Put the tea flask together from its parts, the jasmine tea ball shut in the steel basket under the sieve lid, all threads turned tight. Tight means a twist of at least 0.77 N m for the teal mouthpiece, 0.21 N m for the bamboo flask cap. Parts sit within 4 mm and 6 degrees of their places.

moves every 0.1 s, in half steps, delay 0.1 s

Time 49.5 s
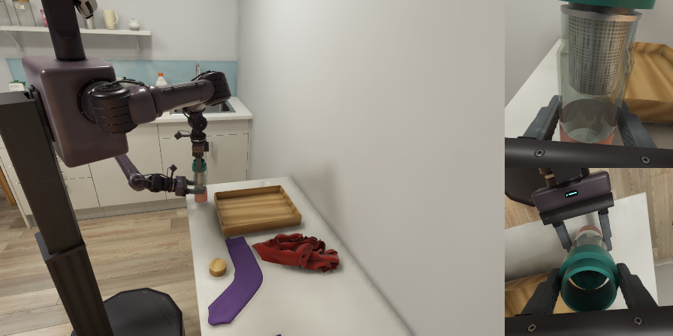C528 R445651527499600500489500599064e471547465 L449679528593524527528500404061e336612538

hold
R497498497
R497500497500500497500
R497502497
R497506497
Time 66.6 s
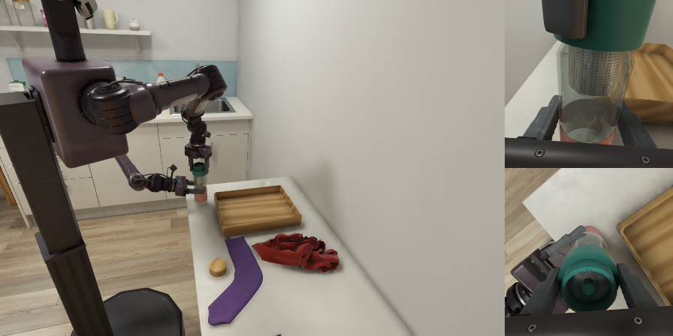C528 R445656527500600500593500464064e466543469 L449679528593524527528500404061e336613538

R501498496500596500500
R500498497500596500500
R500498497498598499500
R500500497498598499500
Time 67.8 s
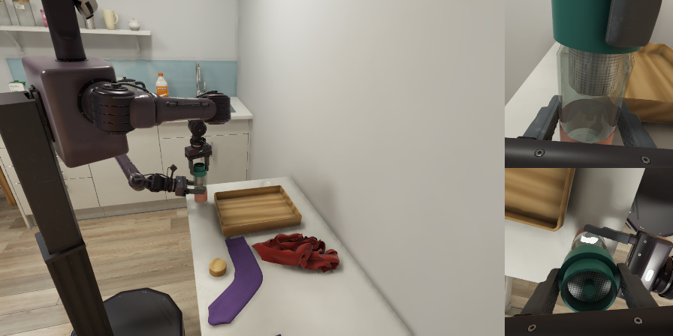C528 R445656527500600500414500449064e472562463 L449679527593524527528500404061e336612538

R498498496497572500500
R498498496497548500500e495502506
R498498496500538500500
R500498497499536502500
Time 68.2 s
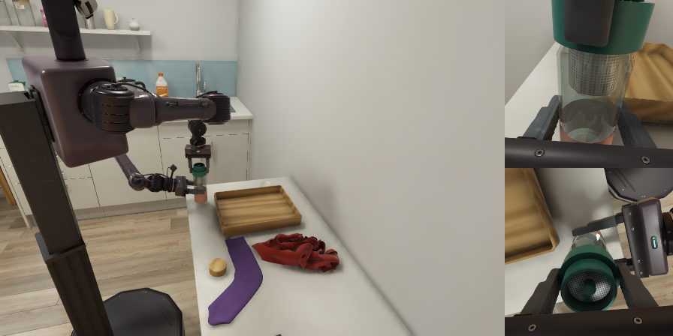C528 R445656527500600500400500496064e472562463 L449679527593525527527500404061e336612538

R500498497499536502500e496498505
R498498496500536500500e496488507
R498498496500536500500
R498498496499540502500
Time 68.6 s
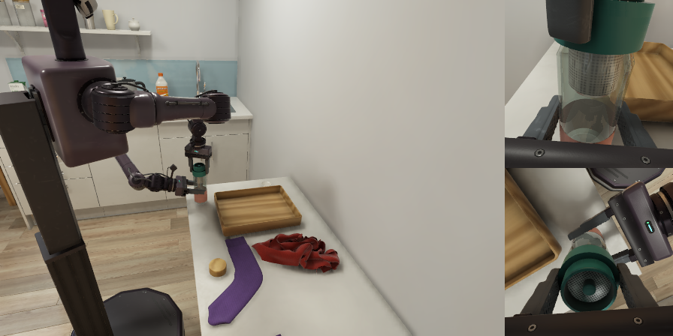C528 R445656527500600501402500521064e472561463 L449679527594524525526500403061e336612538

R500498497499542502500
R501498496500540500500
R501498496500528500500 L500498500500492500490
L500498500500492500490
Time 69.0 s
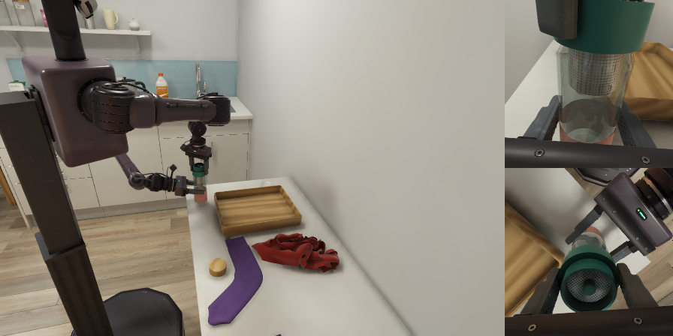C528 R445656526500600500410500543064e472563462 L449679527594524523524500403060e336612539

L500498500500490500490
L499498502500490500500
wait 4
R500498497500510500516
hold
hold
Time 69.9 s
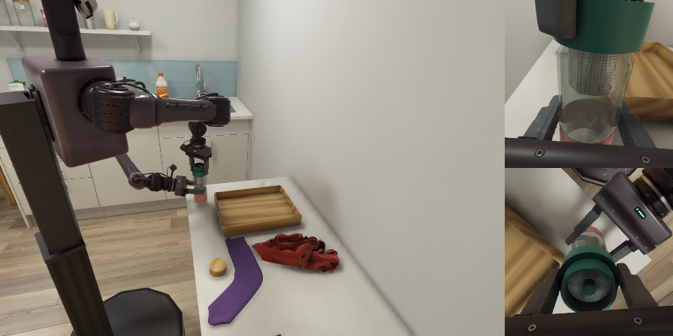C528 R445656526500600500410500544064e472563462 L449679527594524523524500403060e336611539

hold
hold
hold
R498494499
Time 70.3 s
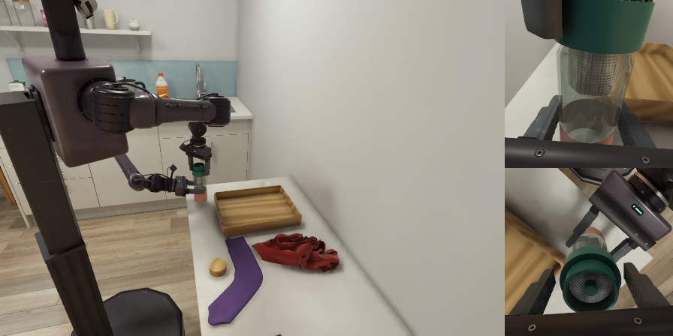C528 R445656526500600500412500548080e472564462 L449679528593524527528500404060e336612538

R498486499
R498472496e503476503
R499458492500498500500e506458502
R499450480500488500500e512444492
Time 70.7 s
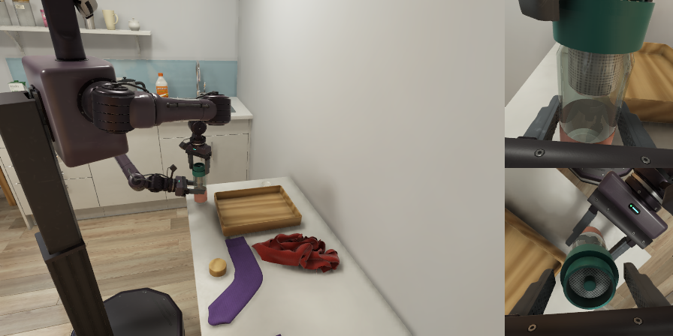C528 R445653526499600500412500548080e473561462 L449679528593524527528500404060e336612538

R497448463500476500500e520436483
R498460441500460500506e526440467
R501478419500446500500e531458452
R507498406500436500500 Le503498500
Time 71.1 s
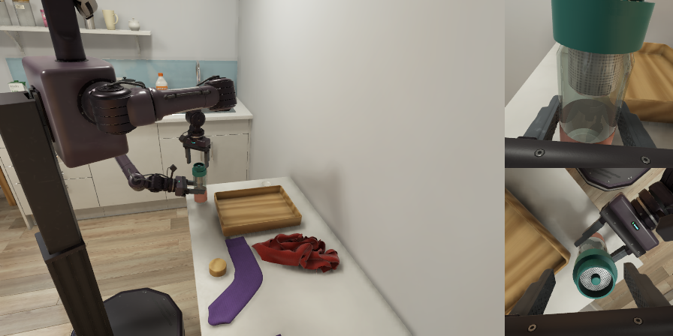C528 R444643519500600500405500531080e477548458 L448679528593524527528500404060e336613538

R516516402499432502500
R524528405500430500500
R529540406500428500500
R533544407500428500500
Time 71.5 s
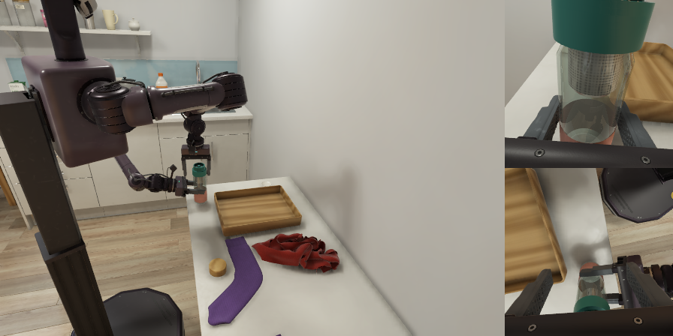C528 R448646498500600500402500480086e485544443 L449679527593524527528500404060e336612538

R533546407500428500500
R532544408500428500500
R532544408500428500500e516534411
R532544408500428500500e511554393 Le504500501
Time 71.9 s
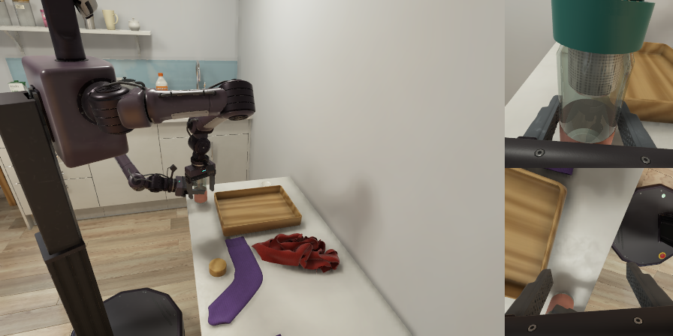C528 R456656478500600500427500431086e490546427 L449679527593525527528500404060e336612538

R531546406498426499500e501554385
R534544408501426498500e486538393
R533544410500426500500e481526396
R532544408500428500500e473522400
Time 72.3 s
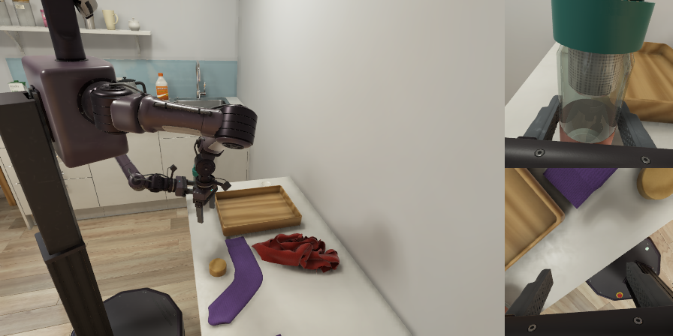C528 R464667458500600500475500403086e491556402 L449679527593525527528500404060e337612538

R532544408501428498500e466516407
R530544410501428498500e463512420
R530542413500428500500e467502432
R528536421500436500500e471500451
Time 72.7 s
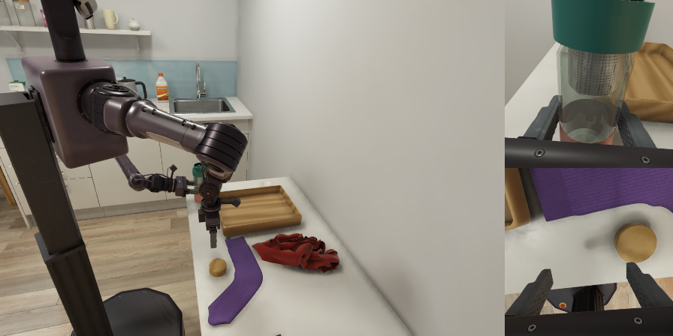C528 R471677437500600500530500404086e484559381 L449679527593525527528500404060e337612538

R521530439501450498500e478500465
R513520458501464498500e486498477
R507510477500478500500e492502491
R504504490500490500500e498502499
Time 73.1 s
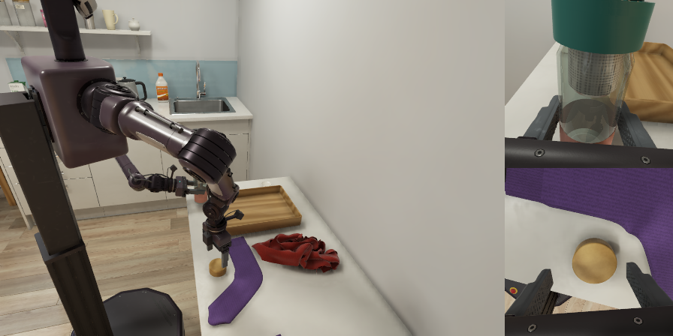C528 R477684423500600500564500423086e478559372 L449679527593525527528500404060e337612538

hold
hold
hold
hold
hold
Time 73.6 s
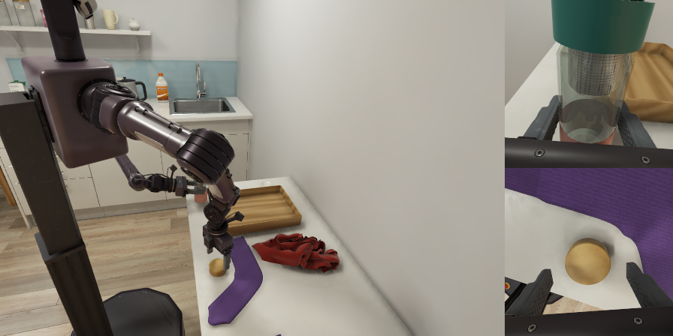C528 R478685422500600500567500426086e478559371 L449679527593525527528500404060e337612538

R496498502
R495498503
hold
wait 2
R498506499498500499494
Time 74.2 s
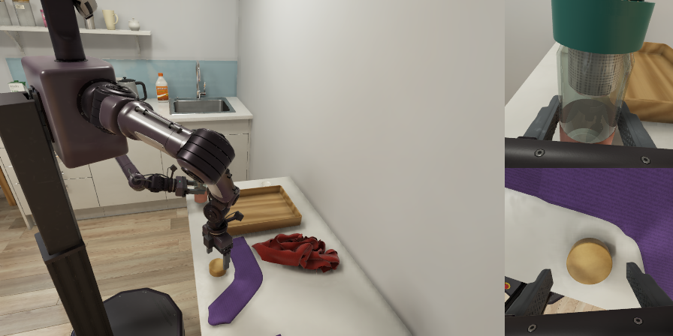C528 R477685422500600500567500426086e478559371 L449679527593525527528500404060e337612538

R498514499
R496524499
R496532499
R497532500e505522515
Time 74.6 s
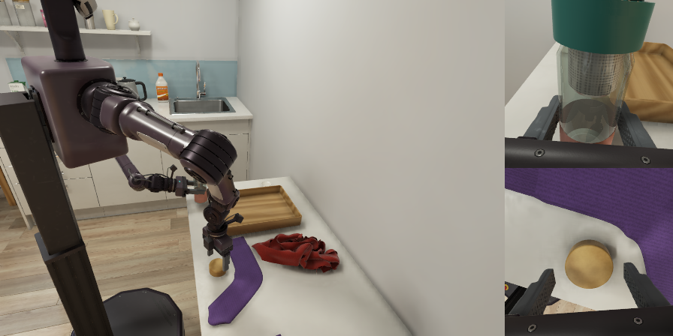C528 R477688422500600499567500426080e479561373 L449679527593525527528500404060e337612538

R498528499
R497520497
R497510500
hold
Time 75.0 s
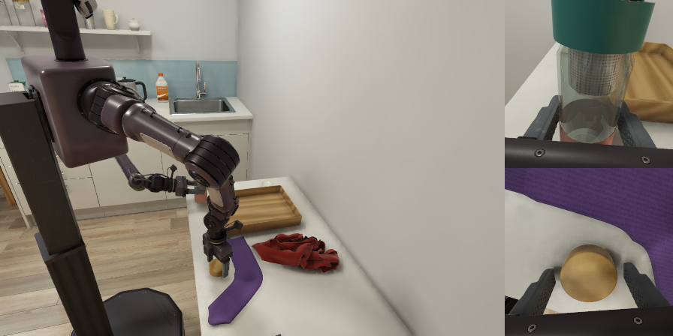C528 R477695422500600499567500426080e480565376 L449679527593525527528500404060e337612538

hold
hold
R498498499500500500460
R498498499500500500460
R497498500500500500460
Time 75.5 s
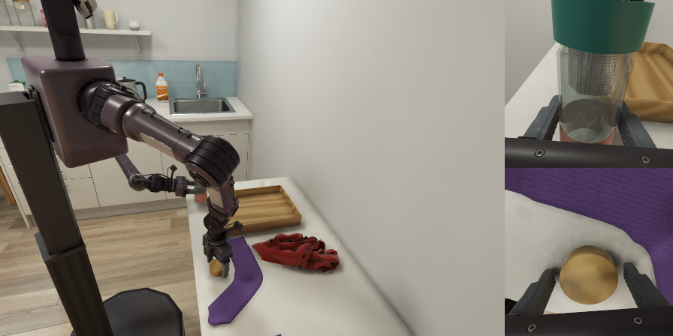C528 R477695422500600499567500426080e480565377 L449679527593524527528500404060e337612538

R497498500500500500460
R497498500500500500460
R497498500501500498490
R497494500501500498490
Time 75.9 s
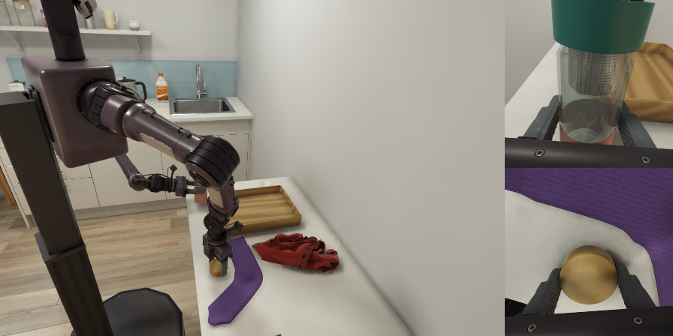C528 R477695422500600500567500426061e480565377 L449679527593525527528500404060e337612538

R497486500500500500490
R498472506500496500500
R495460515498490499500
R491450532498478499500
